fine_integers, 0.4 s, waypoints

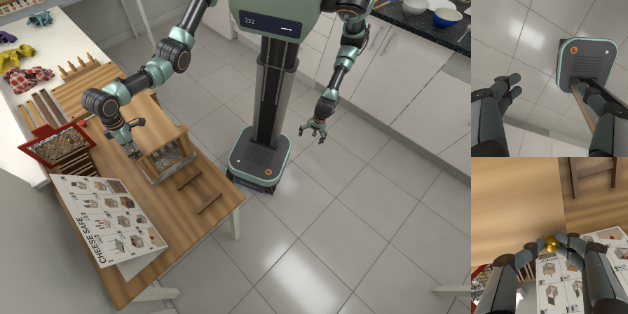R 660 -303 1040, 1 0 -100, 59 80 0, 14, tips 0 -15 145, 12 16 146, -12 16 146. L 114 290 731, 0 0 -100, 1 -100 0, 90, tips 0 54 145, 12 -53 147, -12 -53 147. Base. Camera 919 223 1734, -46 -22 -86, -40 92 -2
65988,-30285,104008,9805,29789,-6,1359,0,-1456,14467,1152,1584,14555,-1152,1642,14612,11438,28960,73123,31385,81,-16,8970,0,5410,14532,1151,-5256,14671,-1151,-5285,14683,0,0,0

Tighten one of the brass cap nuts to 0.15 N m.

65927,-30163,104094,21756,22615,-74,0,0,-661,14068,1152,905,14314,-1151,840,14316,11461,28959,73116,31388,82,-25,9012,0,5414,14614,1152,-5219,14653,-1151,-5322,14680,-1,0,5
